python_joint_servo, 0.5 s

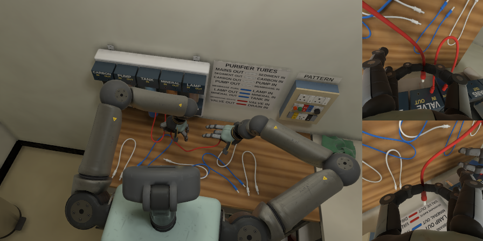R joints 113 54 -114 121 -53 2 78, 532 -162 239, 28 35 -89, 13 91 40, 0, tips 0 -8 129, 23 77 145, 0 9 131, -23 77 146. L joints 121 1 -129 95 -65 21 89, 547 71 216, 12 25 -96, -6 97 24, 1, tips 0 12 129, 23 -77 145, 0 -7 131, -23 -77 145. Torso joints 775. Base. Camera -131 -68 1329, 56 8 -83, 16 -99 2
right.servo_j([1.972, 0.945, -1.989, 2.105, -0.922, 0.032, 1.361])
right.gripper.move(0.000)
right.move_thumb(0.000, -0.008, 0.129)
right.move_index(0.023, 0.077, 0.145)
right.move_middle(0.000, 0.009, 0.131)
right.move_ring(-0.023, 0.077, 0.146)
left.servo_j([2.120, 0.011, -2.252, 1.656, -1.134, 0.371, 1.561])
left.gripper.move(0.001)
left.move_thumb(0.000, 0.012, 0.129)
left.move_index(0.023, -0.077, 0.145)
left.move_middle(0.000, -0.007, 0.131)
left.move_ring(-0.023, -0.077, 0.145)
torso.move(0.775)
base.move(0.000, 0.000, 0.000)

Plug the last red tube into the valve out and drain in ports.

right.servo_j([1.936, 0.886, -2.008, 2.134, -0.892, -0.121, 1.608])
right.move_thumb(0.000, 0.011, 0.113)
right.move_index(0.023, 0.078, 0.145)
right.move_middle(0.000, -0.021, 0.105)
left.servo_j([2.034, -0.075, -2.301, 1.444, -1.199, 0.310, 1.374])
left.gripper.move(0.000)
left.move_thumb(0.000, 0.000, 0.122)
left.move_middle(0.000, 0.011, 0.119)
left.move_ring(-0.023, -0.078, 0.145)
